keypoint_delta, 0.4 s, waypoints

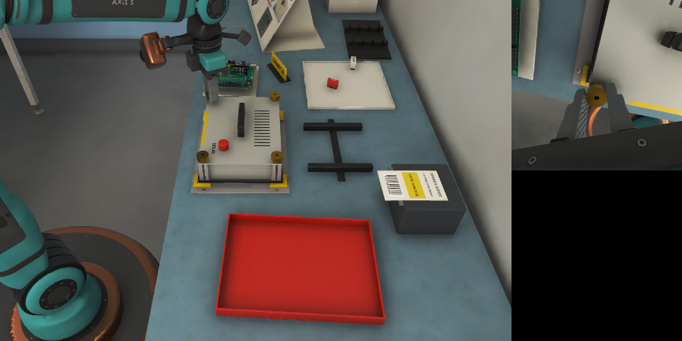R -106 595 857, 0 100 0, 44 0 -90, 23. Camera 671, 0 70 71, 100 0 0

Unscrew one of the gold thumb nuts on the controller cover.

R499499500523501519478501481
